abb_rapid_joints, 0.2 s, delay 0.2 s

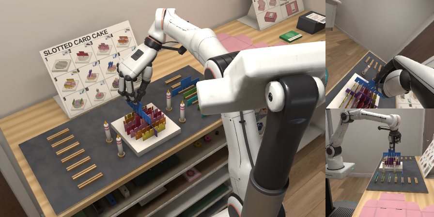R joints 8 27 75 5 113 -146, 616 75 182, -2 11 -99, -13 99 12, 0, tips 21 58 176, 33 75 178, 8 76 177, -14 61 79, -31 60 72. Torso joints 440. Base. Camera -227 401 914, 67 -34 -66, -49 -87 -4
MoveAbsJ [7.9,26.6,74.7,4.9,112.6,-145.5], vmax, fine, tool0;
g_MoveTo 0.0;
Set_thumb [20.9,58.5,176.2];
Set_index [33.0,75.3,177.5];
Set_middle [8.0,76.0,177.5];
Set_ring [-14.1,60.9,79.3];
Set_little [-31.4,59.7,72.2];
Set_torso [440.0];
Set_base [0.0,0.0,0.0];

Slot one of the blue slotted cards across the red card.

MoveAbsJ [8.1,26.1,76.4,6.0,110.7,-144.7], vmax, fine, tool0;
Set_thumb [24.5,87.5,163.6];
Set_index [29.7,60.3,171.3];
Set_middle [7.4,61.1,169.5];
Set_ring [-14.4,60.7,79.6];
Set_little [-30.8,59.6,72.2];
Set_base [0.1,0.3,0.0];
